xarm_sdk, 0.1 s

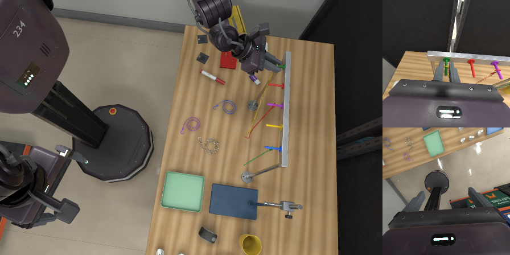R 380 -229 1364, 0 0 -100, 0 -100 0, 110. L 721 308 1191, 84 19 -50, 22 -97 0, 13. Base. Camera 615 -161 1873, -9 26 -96, 93 37 1
right.set_servo_cartesian([380.1, -228.6, 1364.4, -180.0, 0.1, 0.0])
right.set_gripper_position(850)
left.set_servo_cartesian([720.7, 308.2, 1190.5, -179.9, -59.9, 12.9])
left.set_gripper_position(101)
base.move(0.0, 0.0, 0.0)

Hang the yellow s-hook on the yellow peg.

right.set_servo_cartesian([380.0, -228.7, 1364.4, -179.9, 0.1, 0.0])
left.set_servo_cartesian([720.6, 308.3, 1190.7, -180.0, -59.9, 12.9])
left.set_gripper_position(0)
